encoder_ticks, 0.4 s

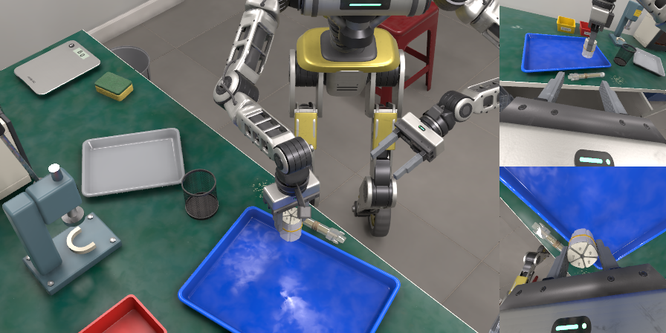R joints 66 19 -48 62 -127 106 1, 570 -178 858, 0 0 -100, 48 -88 0, 49. L joints 45 54 -66 124 -140 24 23, 444 41 905, 54 -77 -34, -82 -57 0, 66. Torso joints 349. Camera 1368 -216 1936, -66 -4 -75, -3 100 -3
2802,2260,1499,2754,603,3251,2057,49,2562,2663,1296,3463,452,2321,2314,66,349

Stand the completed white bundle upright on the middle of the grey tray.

2856,2503,1375,2965,823,3244,2110,45,2561,2663,1296,3463,451,2321,2314,66,349
